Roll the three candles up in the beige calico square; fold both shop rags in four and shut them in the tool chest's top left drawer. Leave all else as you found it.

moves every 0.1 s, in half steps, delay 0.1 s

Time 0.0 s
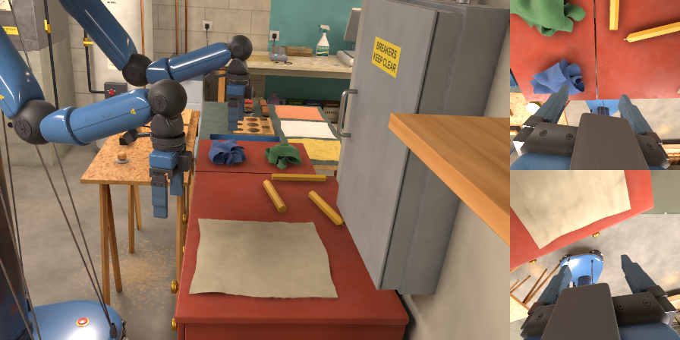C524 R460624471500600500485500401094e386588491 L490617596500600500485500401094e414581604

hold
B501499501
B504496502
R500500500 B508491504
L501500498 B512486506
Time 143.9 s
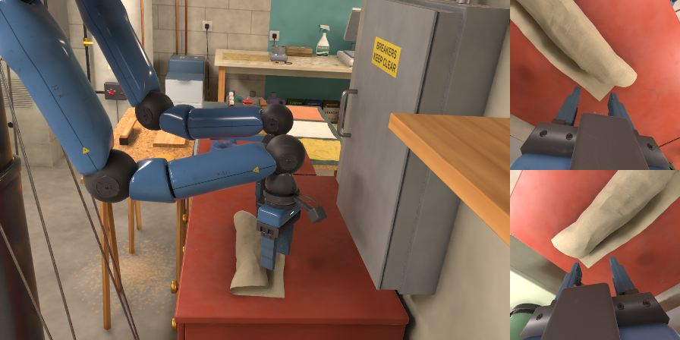C524 R518642452500600500550500587054e439594443 L516642505500600500441500581053e441590531

R511510493500466500500 L511512507500532500500
R511510491500468500495 L511512507500532500500
R511510493500470500500 L511510507500530500500
R509510493500472500500 L509510507500528500500
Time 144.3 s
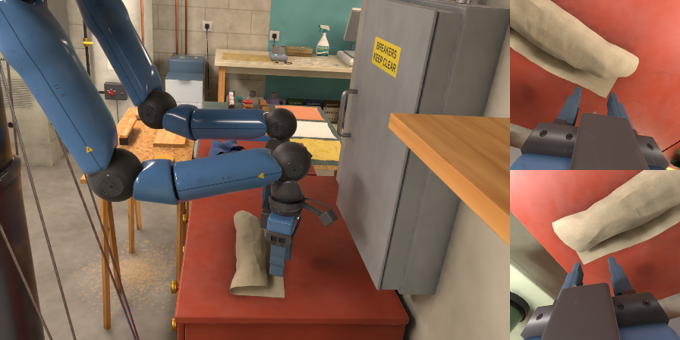C524 R521645450500600500524500597049e442593442 L519645506500600500466500594050e443589532

R506508496500478500500 L506506504500522500500
R504504496500486500500 L504504502500514500497
L502502502500506500497
R500500500 L500500500500502500497
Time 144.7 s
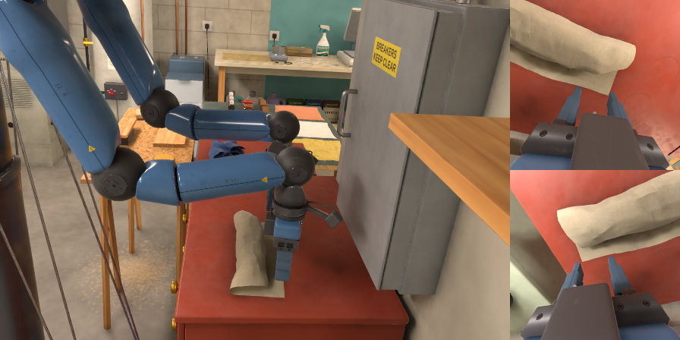C524 R522646449500600500512500599049e443593442 L520646507500600500477500597050e444588532

R500500502500500498500 L500498500500500498497
hold
L498500500500500500500
hold
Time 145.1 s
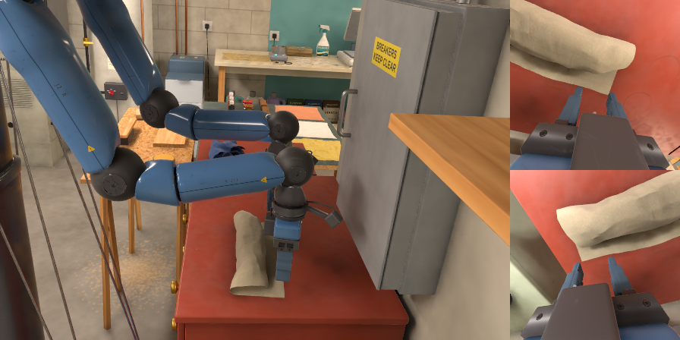C524 R522646449500600500512500599049e443593442 L520646507500600500477500597047e444588532

hold
R498502500 L500502500
R498506500 L500506500
R498514502 L500514500
R498520502 L500520500500500500503
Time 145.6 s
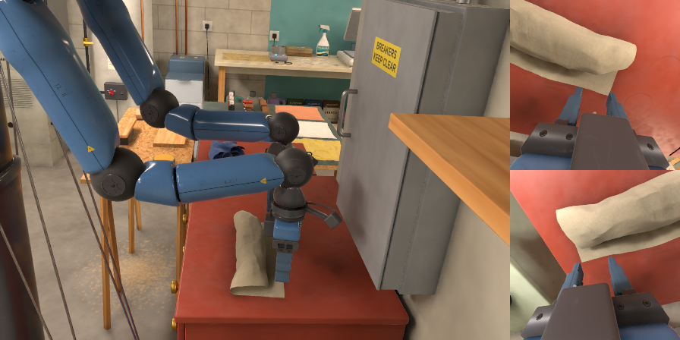C524 R522648449500600500512500599049e442593442 L520648507500600500477500597047e444588532

R498524504 L500524500
R496526504 L500526500
R496524504 L500526500
R496522502 L500522500
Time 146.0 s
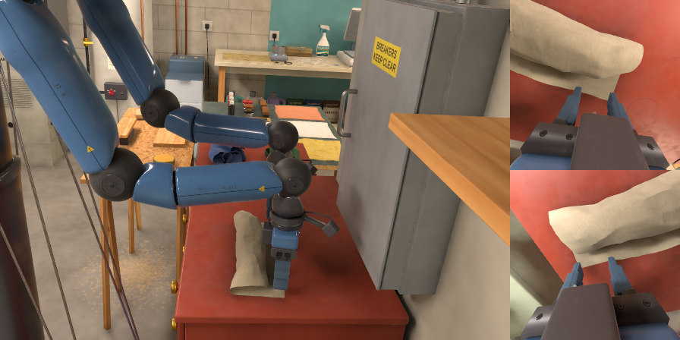C524 R522653450500600500512500599049e442593442 L520654507500600500477500597050e445588532

R498516502 L500514500
R498508502 L498508500
R500502502
hold
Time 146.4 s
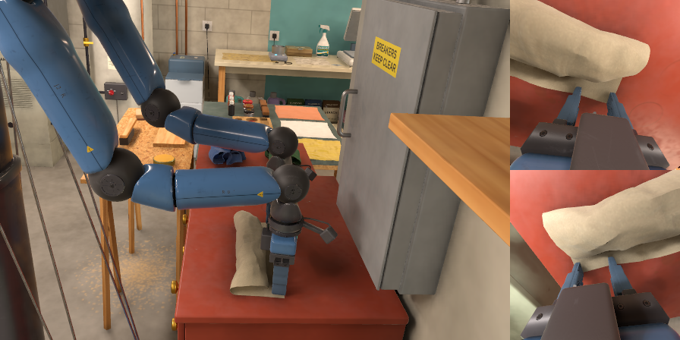C524 R521656451500600500512500599049e442593442 L520656507500600500477500597050e445588532

L500500500
hold
R500500500
R500502500 L500502500
R500506500 L500506500
R500508500 L500508500
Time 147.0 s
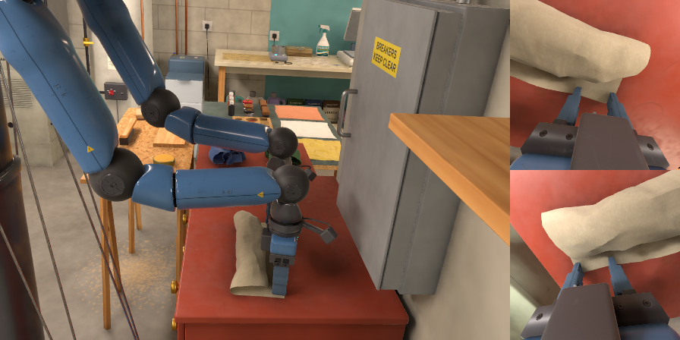C524 R521656451500600500512500599049e442593442 L520656507500600500477500597050e445588532

R498508500 L500508500
hold
hold
hold
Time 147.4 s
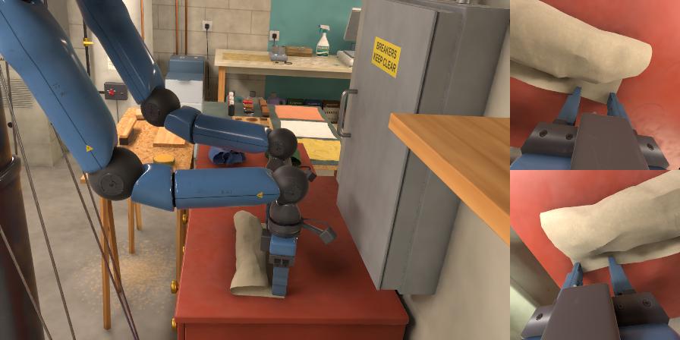C524 R521656451501600500512500599049e442593442 L520657507500600500477500597050e445587531

R498510500500500502497 L500508500500500500496
hold
R498510502500500502493 L500508498500500502492
L500506496
R500510504500500500490 L500506498500500500495
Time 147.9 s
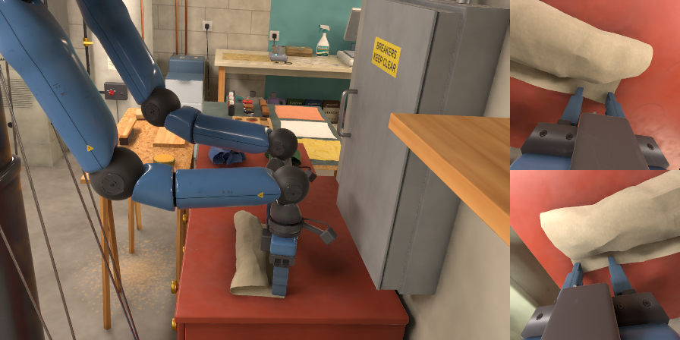C524 R521656451500600500512500599043e442593442 L520657507500600500477500597043e445587531

L500508498
R498508502500500500495 L500508498500500500495
L500506496
R500510502500500502495 L500506498500500502495
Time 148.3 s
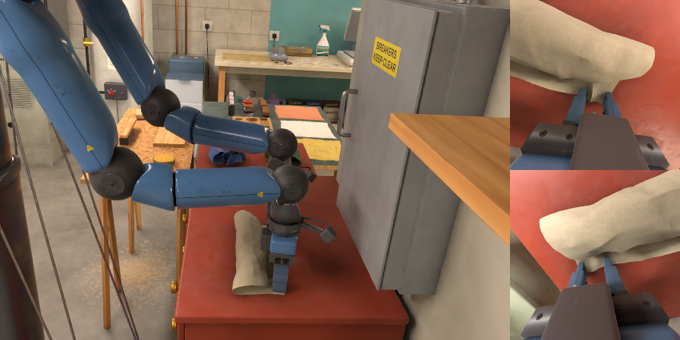C524 R522656452501600500512500599034e442593443 L520657506501600500477500597034e445587531

R500510504 L502508498
R498510502500500500495 L502508498500500500496
R498510502
R498510502500500502494 L500506498500500500495
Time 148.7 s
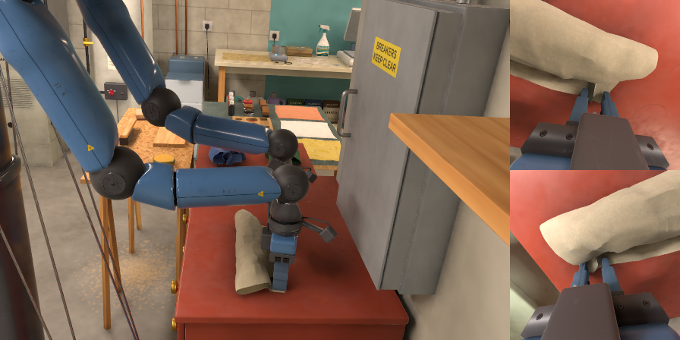C524 R522656452501600500512500599026e442593443 L520657505500600500477500597026e446587531

R500510502 L500508498
R500510500500500500495 L500508500502500502494
R500510502 L502508498
R500510500500500500494 L502508500500500500495
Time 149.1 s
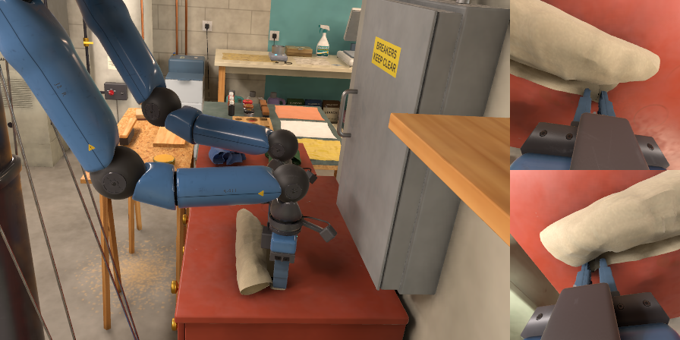C524 R522656453501600500512499599018e443593443 L520657504500600500478500597017e446587530

R500510500 L500508500
R500510500498500502495 L500508500500500502496
R500510502 L500510500
R500510502500502500495 L500510500502498500495
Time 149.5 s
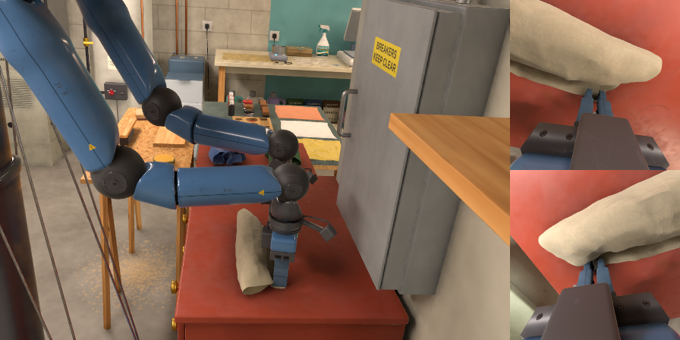C524 R522656454500600500512500599011e443593443 L521656504500600499478501598012e447586530

L500510500
R500508500 L500512498
L502510498
R500510500
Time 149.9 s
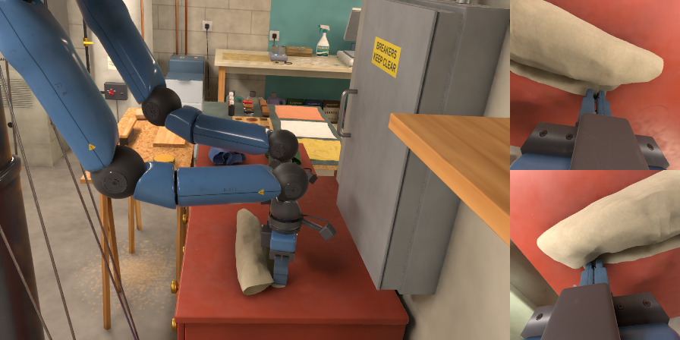C524 R522656454501600500512500599005e443593444 L521656503501600500477500597009e446586530

L500510500
R500508500
L500508500
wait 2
R500506500 L500506500
R498502500 L500504500
R498496500 L498498500
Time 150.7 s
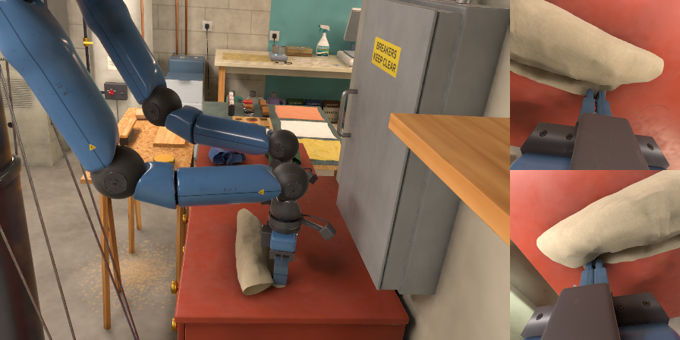C524 R522656455501600500512500599004e442593444 L521656503500600500477500597008e446586530

R498490500500500500495 L496492500
R496484498500502500500 L494486500500498500500
R494480498500504500500 L492482501500496500495
R492482499500508502500 L490482501500492500500
